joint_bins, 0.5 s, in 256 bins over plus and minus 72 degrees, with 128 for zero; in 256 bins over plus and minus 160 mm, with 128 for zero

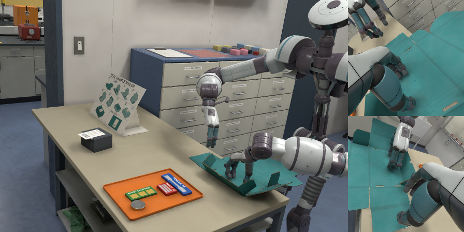R joints 58 53 -58 114 70 -59 -8, 587 -136 108, -1 -1 -100, 51 86 -1, 55, tips 21 20 153, 29 96 155, 6 96 154. L joints 51 41 -52 98 83 -70 -52, 596 104 23, 0 0 -100, 2 100 0, 62, tips 21 -17 153, 30 -99 155, 6 -99 154. Torso joints 548. Base. Camera 1571 1039 759, -51 -79 -33, -85 51 9

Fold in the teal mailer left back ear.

107 134 141 118 196 146 37 118 128 128 128 128 128 128 128 128 128 128 128 128 128 128 128 128 101 128 128 128 128 128 128 128 127 129 128 128 128 128
